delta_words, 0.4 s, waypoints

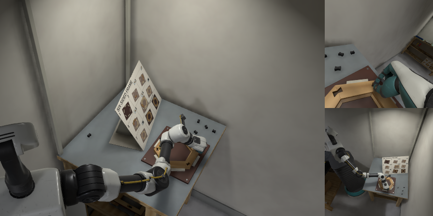R 279 1332 1074, 7 97 25, 100 -6 -3, 0, tips 15 36 124, 16 55 126, 6 44 66, -10 42 59, -21 41 53. Base. Camera 1390, 5 70 71, 100 -7 0

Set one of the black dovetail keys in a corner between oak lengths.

R down 7 away 1 cw 1 tipright 1t501506498i501493498m500500500r500500500l500501499 B500500500
